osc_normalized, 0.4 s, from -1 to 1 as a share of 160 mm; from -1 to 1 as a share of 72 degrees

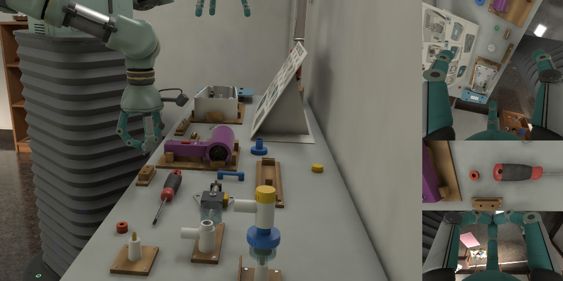R 534 -151 82, 0 0 -100, 15 -99 0, 5, tips 0 -10 132, 9 5 132, -9 5 132. L 382 244 373, 0 0 -100, 0 -100 0, 142, tips 0 82 147, 71 -41 147, -71 -41 147. Base. Camera 1286 -687 396, -67 67 -31, 70 71 1

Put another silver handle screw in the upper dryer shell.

[0.015, 0.474, 0.037, 0.000, 0.000, 0.000, 1.00, 0.000, 0.000, 0.000, 0.000, 0.000, 0.000, 0.000, 0.000, 0.000, 0.000, -0.003, 0.000, 0.000, 0.000, 0.000, -1.00, 0.000, 0.000, 0.000, 0.000, 0.000, 0.000, 0.000, 0.000, 0.000, 0.000, 0.000, 0.000]
